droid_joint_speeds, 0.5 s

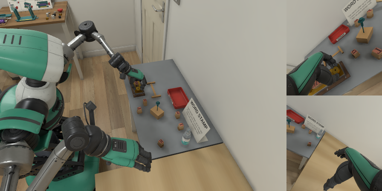R joints 105 83 -43 115 -92 96 -151, 491 -359 226, 0 0 -100, 100 0 0, 96, tips 15 -12 123, 21 106 124, 4 106 125, -13 107 122, -28 104 102. L joints 132 55 -105 122 67 -75 77, 555 152 45, -3 0 -100, -100 -9 3, 23, tips 14 -30 124, 24 -67 125, 6 -67 125, -10 -40 60, -22 -40 54. Torso joints 89. Camera 521 -605 765, 6 69 -72, 99 -10 -1

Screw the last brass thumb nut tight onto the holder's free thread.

[0.00, 0.00, 0.00, 0.01, 0.00, 0.00, 0.00, 0.00, 0.000, 0.000, 0.000, 0.000, 0.000, 0.000, 0.000, 0.000, 0.000, 0.000, 0.000, 0.000, 0.000, 0.000, 0.000, -0.01, -0.48, -0.02, -0.30, 0.21, -0.74, 1.23, 0.79, 0.001, 0.004, 0.000, 0.001, 0.005, 0.000, 0.000, 0.008, 0.000, 0.000, 0.000, 0.012, 0.001, 0.002, 0.013, 0.002]
